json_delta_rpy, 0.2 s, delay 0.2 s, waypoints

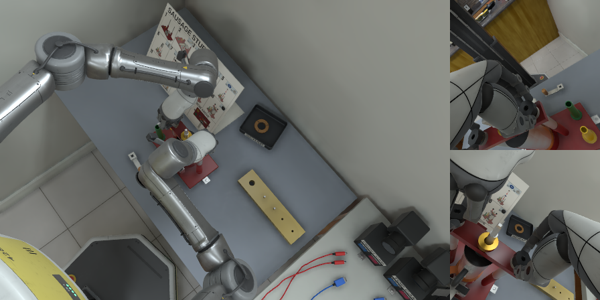R 583 14 262, 0 0 -100, 99 -12 0, 12, tips 15 31 134, 16 70 135, 7 49 68, -11 46 60. L 607 144 261, 0 0 -100, 100 -10 0, 22, tips 15 -32 134, 26 -70 135, 7 -69 135, -11 -46 60. Base. Camera 324 -216 1340, 27 15 -95, 65 -76 7

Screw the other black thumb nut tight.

{"right": {"rotation": {"roll": -0.1, "pitch": -0.1, "yaw": 0.0}, "grip": 0.10, "thumb": {"thumb_x": 0.0, "thumb_y": -1.1, "thumb_z": 0.0}, "index": {"index_x": 0.0, "index_y": 1.1, "index_z": 0.0}, "middle": {"middle_x": 0.0, "middle_y": 0.1, "middle_z": 0.1}, "ring": {"ring_x": 0.0, "ring_y": -0.8, "ring_z": 0.7}}, "left": {"position": {"x": -1.5, "y": -1.1, "z": -0.2}, "rotation": {"roll": 0.1, "pitch": 0.1, "yaw": -0.1}, "grip": 0.20, "thumb": {"thumb_x": 0.0, "thumb_y": 1.2, "thumb_z": 0.0}, "index": {"index_x": 0.0, "index_y": -1.0, "index_z": 0.0}, "middle": {"middle_x": 0.0, "middle_y": -1.1, "middle_z": 0.0}, "ring": {"ring_x": 0.1, "ring_y": 1.5, "ring_z": 1.0}}, "base": {"forward": 0.3, "left": 0.0, "turn_left": 0.0}}
